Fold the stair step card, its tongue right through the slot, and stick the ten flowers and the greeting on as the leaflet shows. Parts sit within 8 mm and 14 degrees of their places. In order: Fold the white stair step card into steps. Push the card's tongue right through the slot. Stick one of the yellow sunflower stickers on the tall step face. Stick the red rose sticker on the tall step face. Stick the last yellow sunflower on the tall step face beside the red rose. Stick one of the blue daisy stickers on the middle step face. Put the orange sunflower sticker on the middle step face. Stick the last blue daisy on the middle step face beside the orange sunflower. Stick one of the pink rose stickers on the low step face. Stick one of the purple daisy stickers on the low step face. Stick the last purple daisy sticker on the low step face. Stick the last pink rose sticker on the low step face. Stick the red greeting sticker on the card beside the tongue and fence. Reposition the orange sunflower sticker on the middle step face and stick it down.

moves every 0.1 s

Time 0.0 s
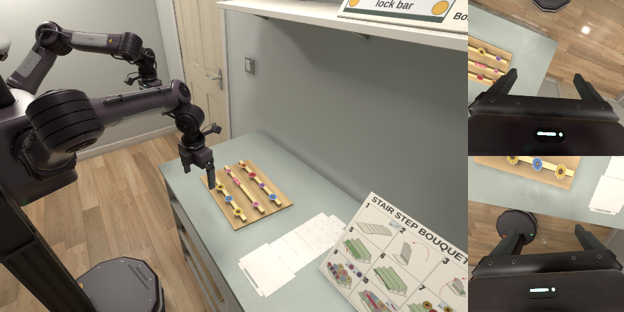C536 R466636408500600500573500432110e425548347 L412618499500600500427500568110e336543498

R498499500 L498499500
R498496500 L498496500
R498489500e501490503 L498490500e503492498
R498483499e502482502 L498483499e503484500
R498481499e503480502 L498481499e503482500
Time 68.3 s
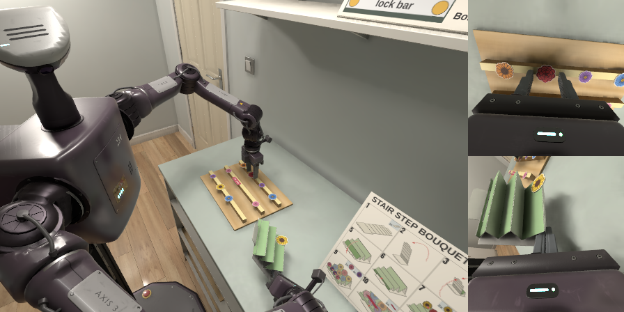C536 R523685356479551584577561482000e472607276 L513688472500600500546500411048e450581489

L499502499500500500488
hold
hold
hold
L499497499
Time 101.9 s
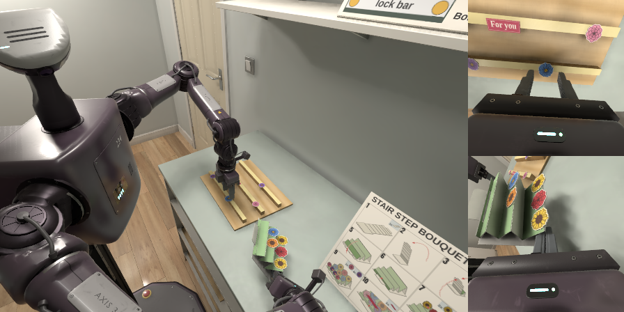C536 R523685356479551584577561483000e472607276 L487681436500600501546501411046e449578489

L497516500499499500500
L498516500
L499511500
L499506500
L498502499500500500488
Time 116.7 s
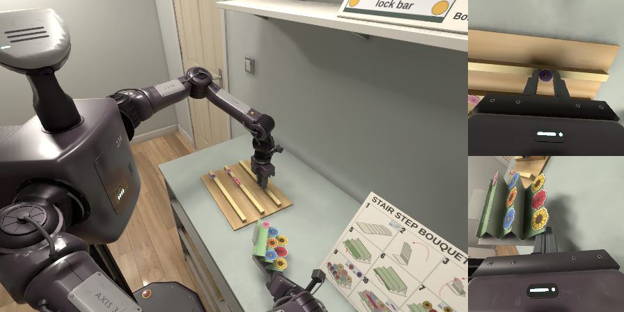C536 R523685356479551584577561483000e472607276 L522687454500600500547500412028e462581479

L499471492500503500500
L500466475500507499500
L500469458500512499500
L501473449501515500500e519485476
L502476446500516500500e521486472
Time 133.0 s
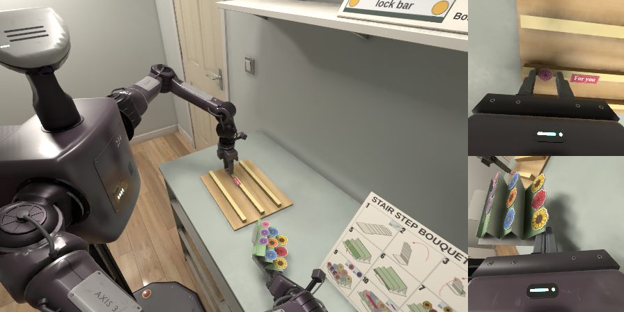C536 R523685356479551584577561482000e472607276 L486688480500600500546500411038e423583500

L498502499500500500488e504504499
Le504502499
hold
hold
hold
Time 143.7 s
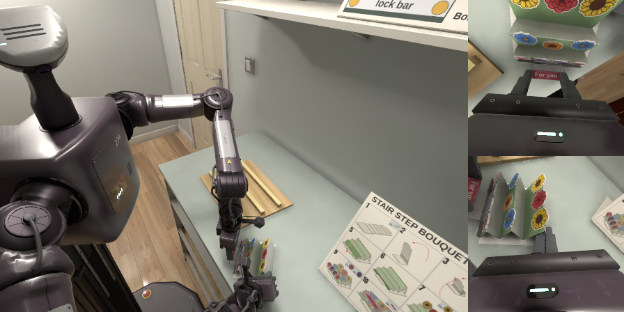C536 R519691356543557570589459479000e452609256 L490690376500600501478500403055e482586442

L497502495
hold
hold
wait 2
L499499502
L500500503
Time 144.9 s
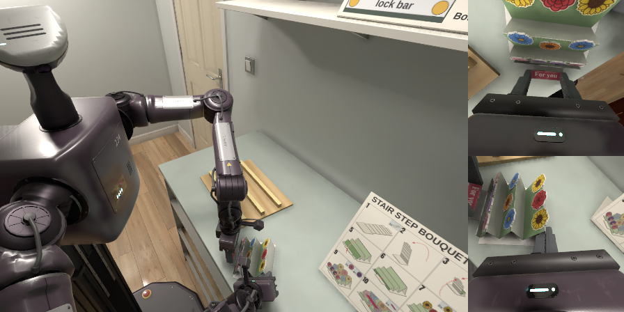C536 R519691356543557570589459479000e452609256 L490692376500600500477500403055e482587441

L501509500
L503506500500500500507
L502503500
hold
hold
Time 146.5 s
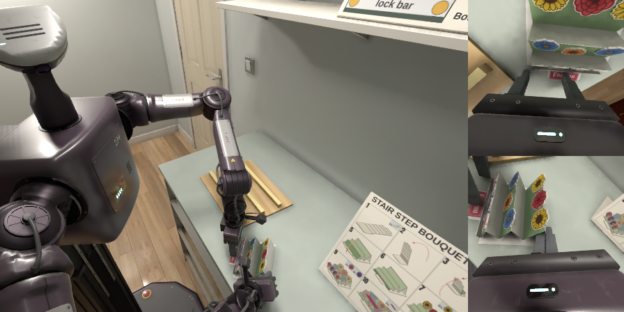C536 R519691356543558570589459479000e452609257 L493694385500600500476500403062e480588448

L497473501500496500500e500483505
L503468497498487499500
L510471492497477498500
L515474490496472497500
L517478489496471497500
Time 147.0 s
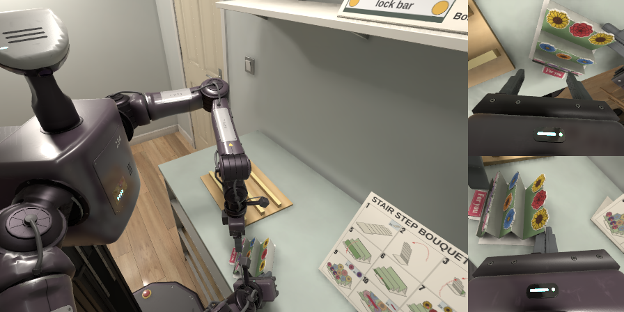C536 R519691356543558570589459479000e451610256 L497680382503600496507495400082e479582451

L516481489495471497500
L516484489495471497500
L515490491496471497500
L514495491495471497500
L513500491495470498500
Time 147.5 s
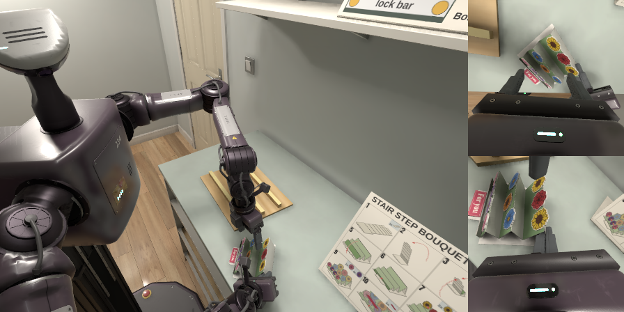C536 R519691356543558570589459479000e451610256 L506673376513599491558485420082e479583450

L513503492495470497500e503505492
L513504492496471497500e503507491
L513504492496472497500e503510489
L511507493496473497500e503509489
L508511495496476497500
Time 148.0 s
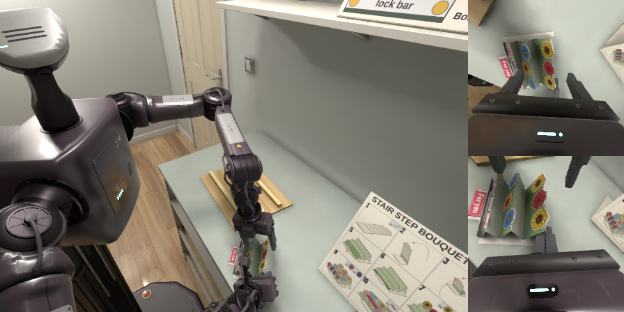C536 R519691356543558570589459479000e451610256 L514675371522597493590477464082e481588445

L502517498497486498500
L496521501499495500500
L496514502500499500500
hold
L499500501
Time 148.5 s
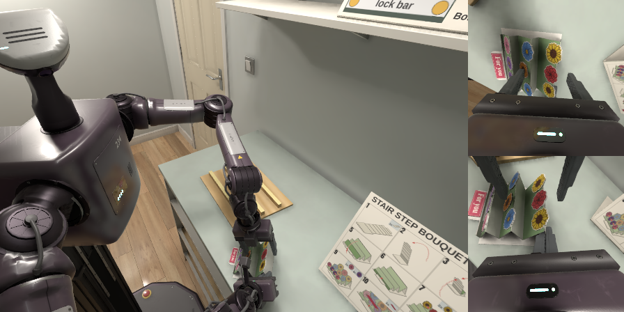C536 R519691356543558570589459479000e451610256 L514683370525597494594475477082e481593443

hold
L499500501
L498503501
L498506501
L498507501499500499500
L498507501
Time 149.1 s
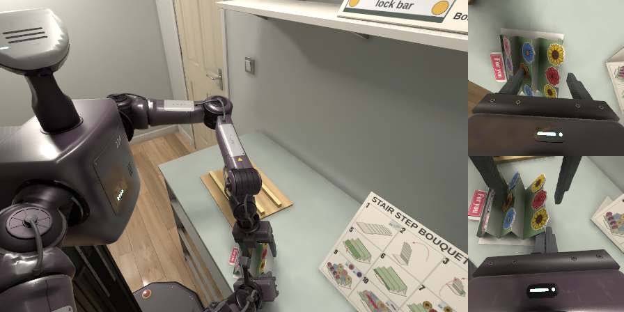C536 R519691356543558570589459479000e451610256 L514685370525597493594474477082e481594443

L498505501500500500500
L498503501
hold
L499500501
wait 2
L500500501
hold
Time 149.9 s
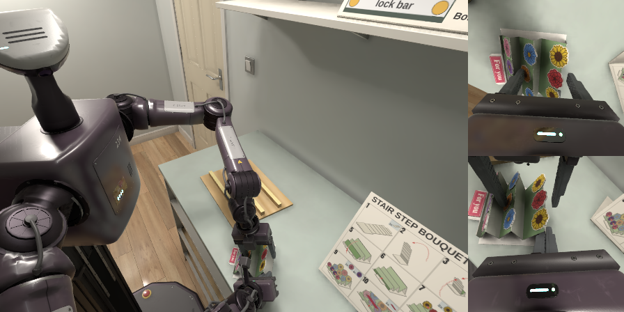C536 R519691356543558570589459479000e451610256 L513687371525597494594474477082e481595443

L500500501
hold
L501499500
hold
L501498500
L502497500
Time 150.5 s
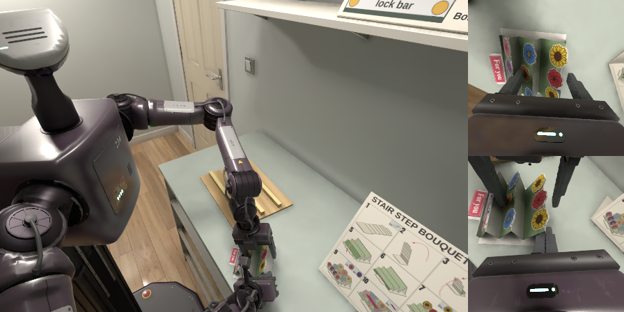C536 R519691356543558569589459479000e451610256 L514687370525597494594475477083e481595443

L502497500
L501497500
hold
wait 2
L499501501
L499502501
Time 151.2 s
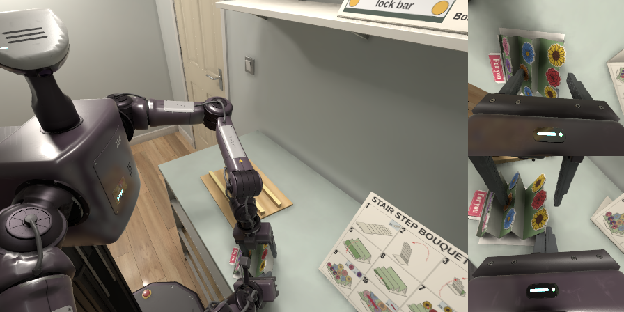C536 R519691356543558569589459479000e451610256 L514686370525597494594474477082e481595443

L499503501
L499502501
L500501501
hold
L501500501
hold
L501499501
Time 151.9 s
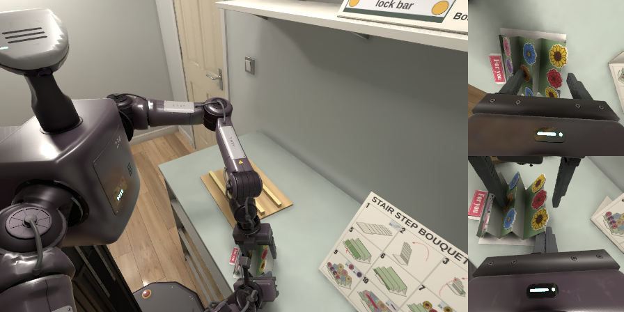C536 R519691356543558569589459479000e452610256 L514687370525597494594475477083e481595443

L501498501
L502497501
hold
L501498500
hold
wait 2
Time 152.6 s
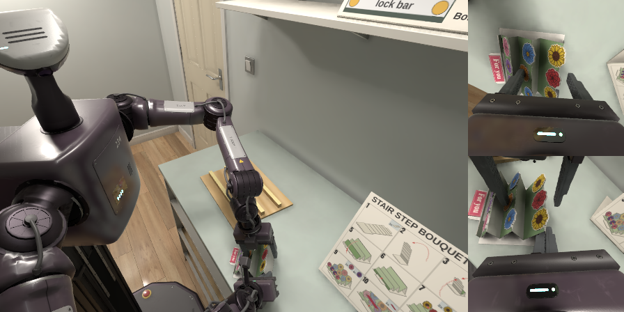C536 R519691356543558569589459479000e451610256 L514687370525597494594475477083e481595443

L500490500
L501480500499499499460
L501474501499497500460
L502473501499492502460e502485496
L499480502499483503500e503480491
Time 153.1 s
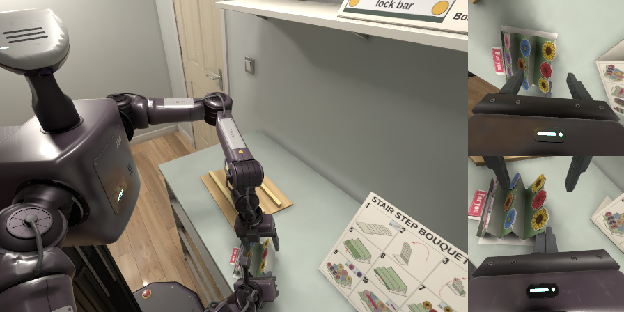C536 R519691356543558569589459479000e451610256 L516676370525597494595475483077e481590443

L494490503499476504462e504479487
L491495503498473505500e503486488
Re502503501 L491495503498472505500e502487489
L492495503498472505500e501483490
L492496504498472506500e501485489
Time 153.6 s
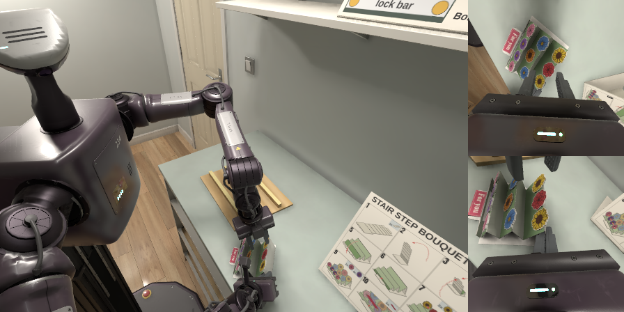C536 R519691356543558569589459479000e451610256 L512673371517598501593483533039e482580437

L492499503498472506500e500488493
L492502503498472505500e500491493
L491505503498473505500e500497497
L492507502497473505500e500498497
L491509503498472505500e501505498
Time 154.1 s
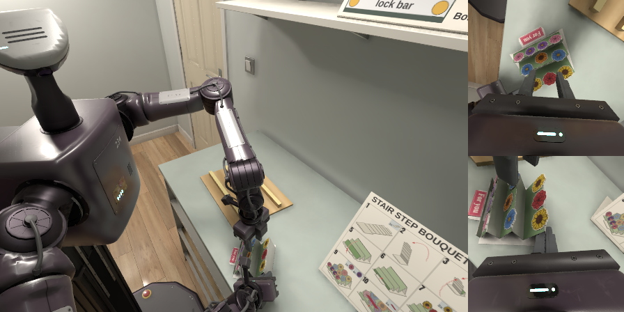C536 R519691356543558569589459479000e451610256 L508675372506600503564494577039e482576435

L491508503498472505500e501513503
L491510502498473505500e501515505
L491513502498476504500e500515503
L492517502498485502500
L493521502499494501500
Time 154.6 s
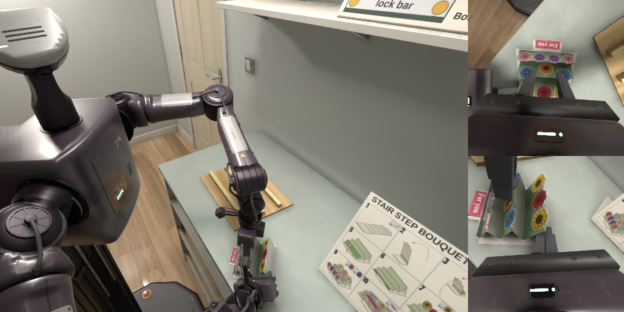C536 R519691356543558569589459479000e451609256 L504682373497600500525501597039e483583437

L496514502
hold
hold
L499499501
L499499501500500500511
L499499501500501501500
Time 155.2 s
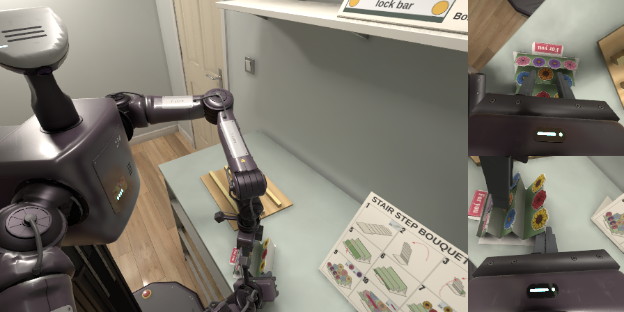C536 R519691356543558569589459479000e451610256 L503685373497600500524501597039e483585437

L499500501
L499502501
L499504501
L499505501501500500500
L498505501
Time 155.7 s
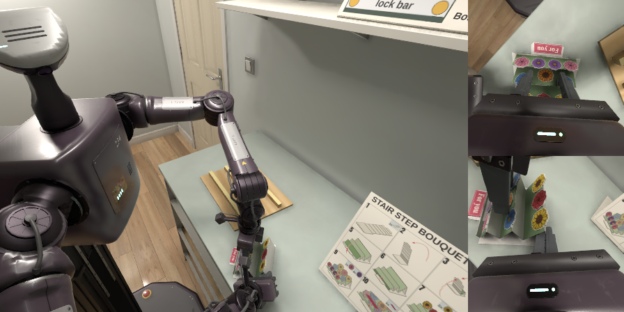C536 R519691356543558569589459479000e451609256 L503687373496600501524500597050e483586436

L498504501500500500500
L498503501
L498503501
hold
L499501501
hold
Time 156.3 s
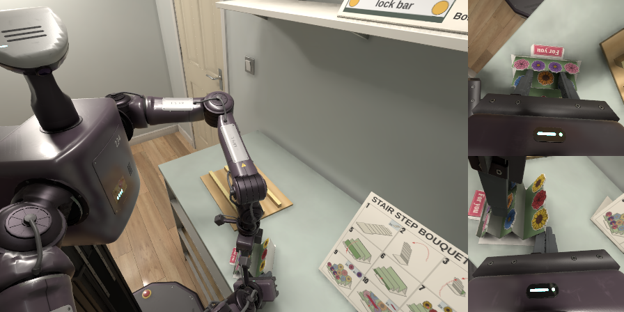C536 R519691356543558569589459479000e452610256 L502689373496600501524500597050e483588435

hold
L499501501
L498502501499500500489
L498503501
L498503501
L498503501
L498503501
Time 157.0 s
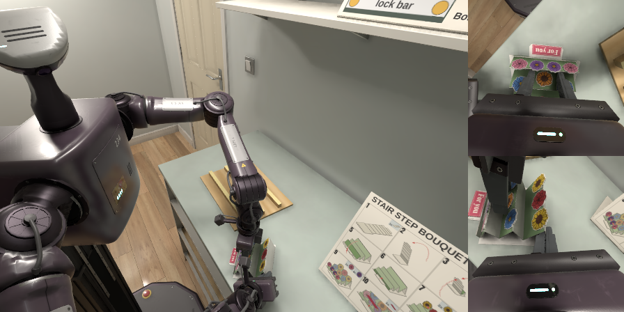C536 R519691356543558569589459479000e451609256 L502689374496600501524500597039e483588436

L498503500
L499503501
hold
L499503501
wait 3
L499503502
L499504502
L499505502
L499505502500500500494
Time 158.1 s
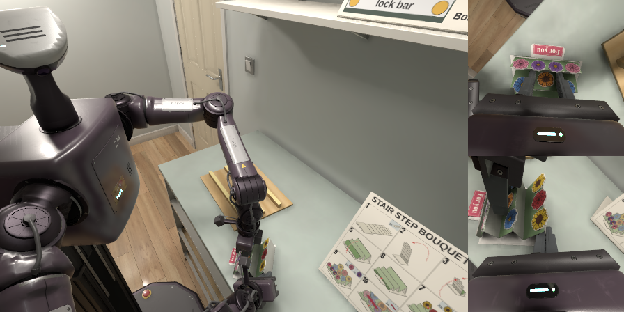C536 R519691356543558569589459479000e452610256 L502690373496600500524501597039e483588436

hold
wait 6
L499503501
L499502501
L499500501
L499499501
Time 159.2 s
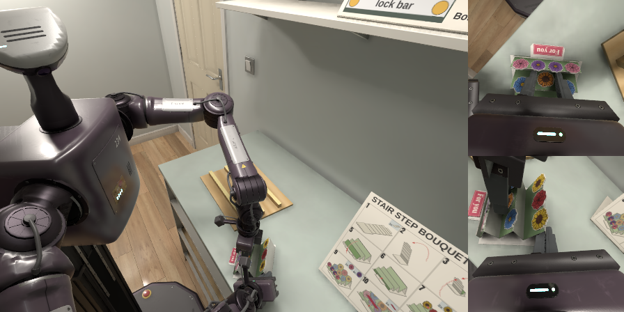C536 R519691356543558569589459479000e452610256 L502690373496600501524500597035e483588436

L499499501500500501500
L499498501500500502500
L499497501501500502500
L499498501501500502500
L499499501
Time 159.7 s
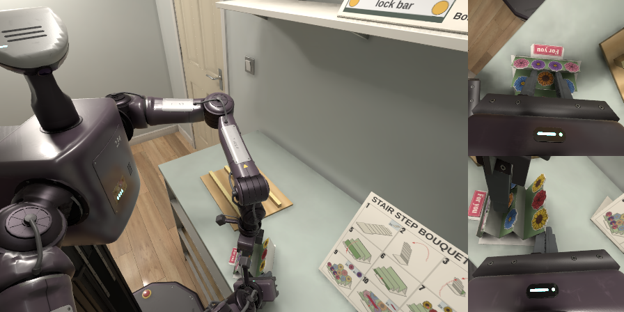C536 R519691356543558569589459479000e451609256 L502689373493600502524500597033e483588434

hold
hold
hold
L499500501500500499505
hold
L499501501
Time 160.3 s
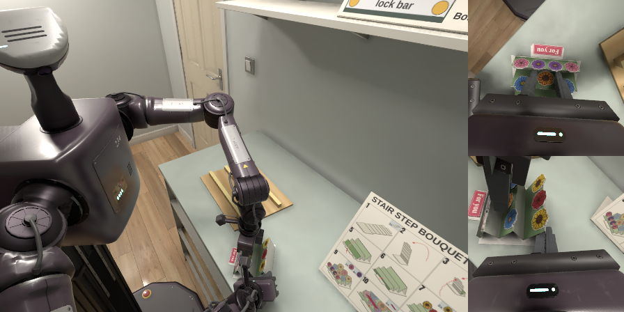C536 R519691356543558569589459479000e451609256 L502689373493600502524500597033e483588434

L499502501
L499502501
L500502501
hold
L500502501
hold
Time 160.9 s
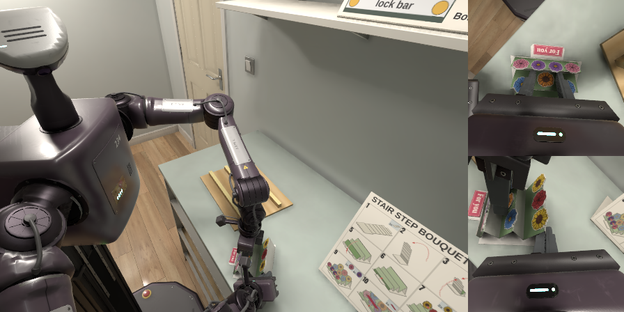C536 R519691356543558569589459479000e452609256 L502690373493600502524500597038e483589434

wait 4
L500502501
hold
L501502500
L501502500499500499494
hold
hold
hold
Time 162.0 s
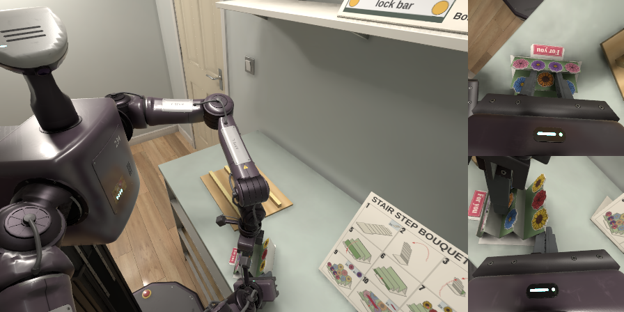C536 R519691356543558569589459479000e452610256 L502690373493600501524500597034e483589434

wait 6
L500501501
L499500501
L499499501
L499499501500500500500
L499498501
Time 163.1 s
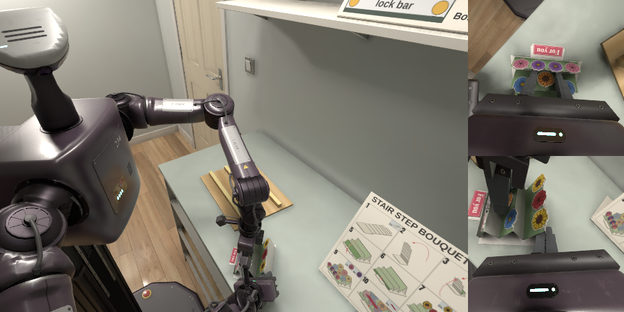C536 R519691356543558569589459479000e452609256 L502690373493600501524500597034e483589434

L499497501
L499497501
hold
L499498500
L499498500
